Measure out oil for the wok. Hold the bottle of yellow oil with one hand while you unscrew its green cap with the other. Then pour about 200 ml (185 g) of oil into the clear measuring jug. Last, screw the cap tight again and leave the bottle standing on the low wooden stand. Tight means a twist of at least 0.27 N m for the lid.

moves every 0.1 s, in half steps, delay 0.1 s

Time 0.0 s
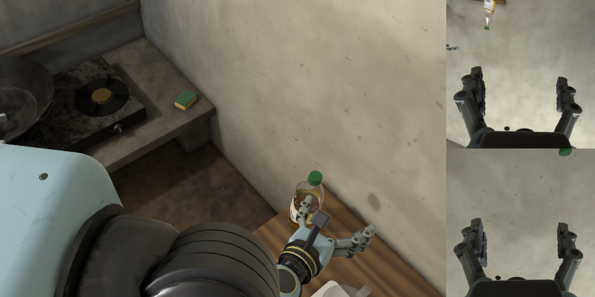C553 R559670333564529571424512564104e530636216 L370678395590528534460518590104e325639299

hold
R504502501505504503500 L507500505502502502500
R509504504510508506500 L517500511507504505500
R521508510519516512500 L536498524516510507500
R532512513533526519500 L558494540525516511500
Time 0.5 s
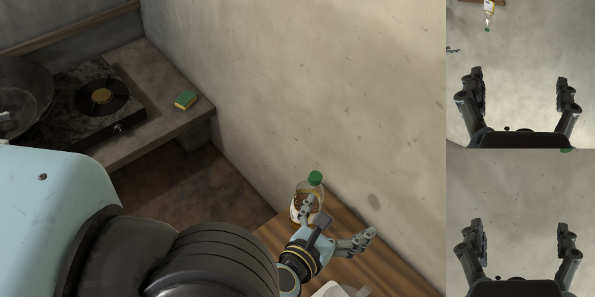C553 R561671334568527569428503569104e528638218 L374678397590529532464511592104e328641302

R539518520545534527500 L578490552532520515500
R542522523556538530500 L590486559537522518500
R537522528561538531500 L596478562537522518500
R529522530564538530500 L598472562537524518500
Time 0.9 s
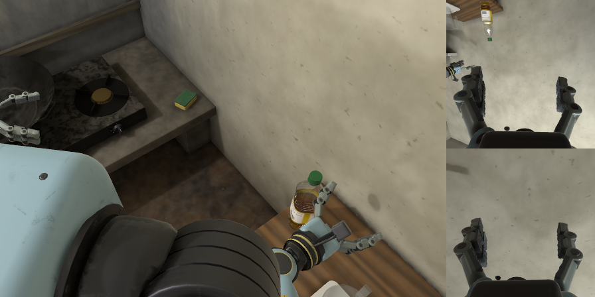C553 R569675339579518559449466579104e523646226 L390675408591532526477486596104e340646313

R521520536566534530500 L595466558535524519500
R511518540568532528500 L595460554533522519500
R502516545570528527500 L589456547531520518500
R495514550572524527500 L577458540526518515500
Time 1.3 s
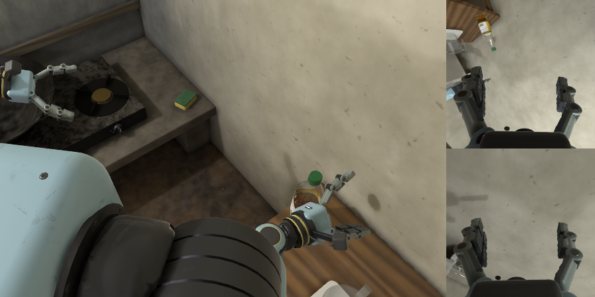C553 R573679347589510545479421558104e514656242 L411668421590538519498459591104e357646329

R488510554573522524500 L558466530519514512500
R482510557573520524500 L537476518514510507500
R480514558572522527500 L518488508507504503500
R480520554572522527500 L504496501502502502500
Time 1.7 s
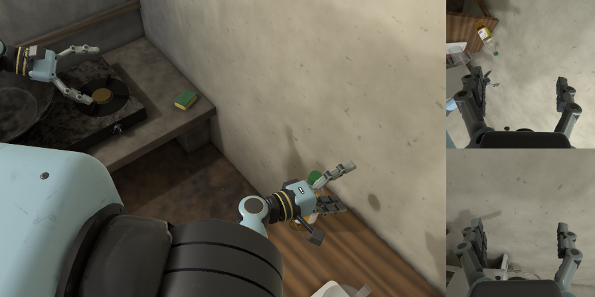C553 R570682359594505533502400509104e505660261 L422662427589543516510448585104e368642338

R477522552572524527500
R477524550572526527500
R471520552571526525500
R465512553571526523500
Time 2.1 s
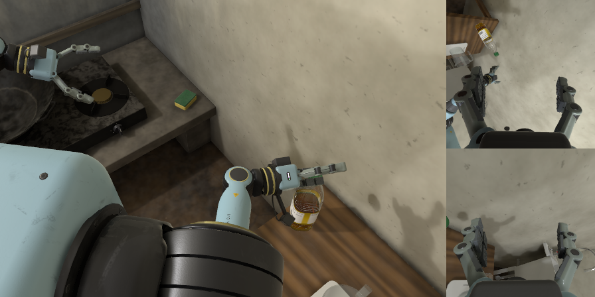C553 R564687372598509517517416448104e498659287 L423662427589543515511448584104e369642339

R457504555572526520500
R451496556573524516500
R447486555574524512500
R445478554574524510500
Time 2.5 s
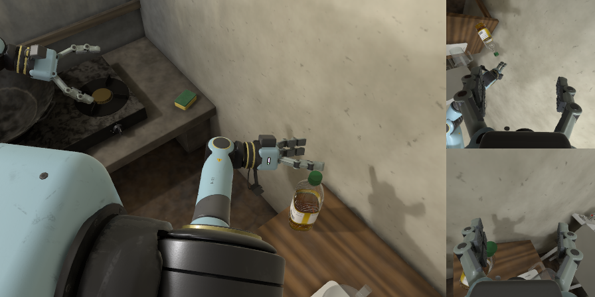C553 R553687384599514505510460409104e493651307 L422662427589543515511448584104e369642339

R444472550569522507500
R449470545563520504500
R460474532548514503500
R474480520529510502500
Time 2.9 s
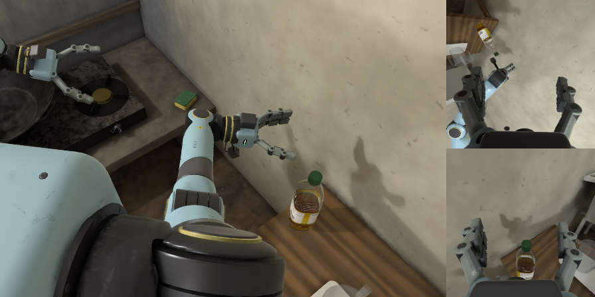C553 R542681394599517498497505400104e489642321 L422662427589543515511448584104e369642339

R488490509515506501500
R497496503 L502498500
hold
hold
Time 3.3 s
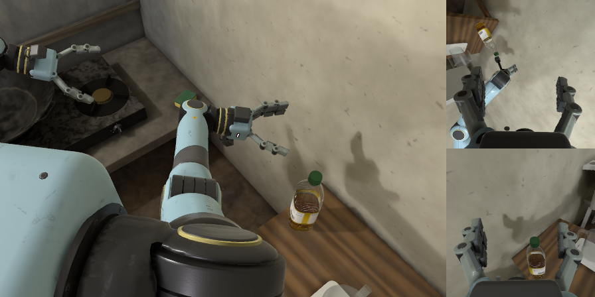C553 R540679395598517496494511401104e489640324 L423662427589543515511448584104e369642339

hold
R500502500 L500502500
R500508500e500510500 L500510500e500510500
R500518500e500524498 L500518498e500522498
R500528500e499534496 L500528498e498532498
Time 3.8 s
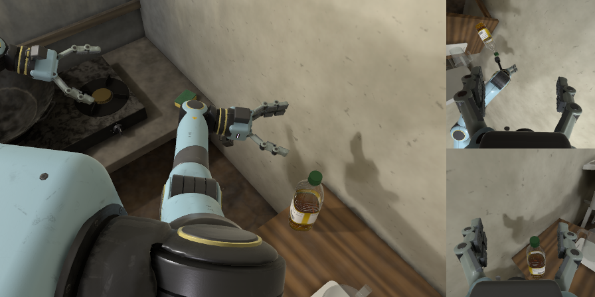C553 R540680395598517497495511401104e489640324 L423663427589543515511447584104e369643339

R500536500e500540498 L500534500e500538500
R500544498e500544498 L500544500e500544500
R500550498e500542502 L500550500e500546498
R500552500e501540504 L500552498e500544498
